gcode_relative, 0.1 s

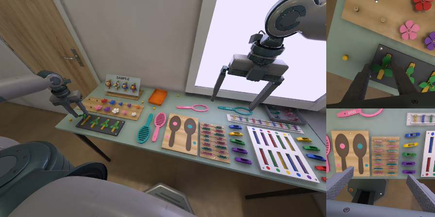R 511 -108 296, 0 0 -100, 0 -100 0, 128. L 350 681 53, 0 0 -100, 62 -78 0, 49. Base. Camera 128 31 592, 63 25 -74, 36 -93 0

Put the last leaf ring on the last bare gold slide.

T2 G91 G1 X-2.4 Y-2.2 Z-4.0 A0.0 B0.0 C0.0 S46.4
